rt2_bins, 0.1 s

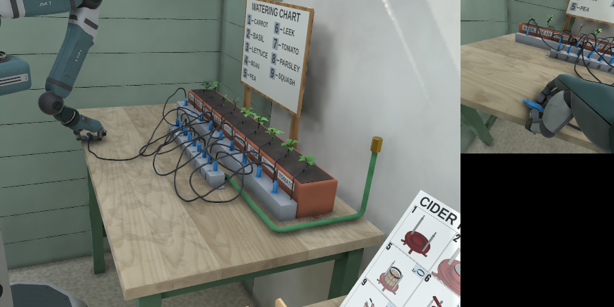R 398 -24 816, 32 37 -87, 72 -69 -3, 10, tips 18 29 106, 18 65 107, 7 44 74. Base. Camera -662 -1162 1427, 81 43 -39, 49 -87 6

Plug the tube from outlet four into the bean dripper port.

0 128 128 128 128 128 128 251 129 131 127 129 126 127 128 128 128 128 128 128
